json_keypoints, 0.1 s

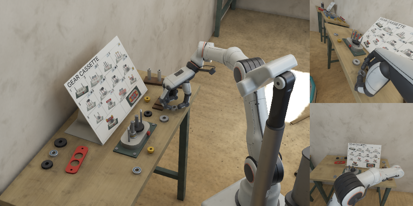R 581 17 16, -19 23 -95, 29 94 17, 13, tips 25 42 154, 25 90 157, 9 62 90, -14 58 80, -31 59 72. Base. Camera -624 947 1246, 65 -44 -62, -57 -82 -1
{"arm": {"points": [604.4, -10.2, 130.8, 576.3, 1.6, 13.6, 585.9, 32.8, 19.1], "thumb": [25.0, 41.9, 154.3], "index": [24.9, 90.3, 156.7], "middle": [9.1, 62.2, 89.8], "ring": [-13.8, 58.2, 79.8], "little": [-30.9, 58.9, 72.5]}, "base": [0.0, 0.0, 0.000]}

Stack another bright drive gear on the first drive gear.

{"arm": {"points": [600.4, 5.0, 157.5, 574.1, 23.0, 41.4, 579.9, 41.9, 44.8], "thumb": [25.0, 48.8, 151.4], "index": [26.2, 83.1, 153.4], "middle": [9.1, 63.8, 89.0], "ring": [-14.9, 60.4, 79.3], "little": [-30.8, 59.7, 71.9]}}
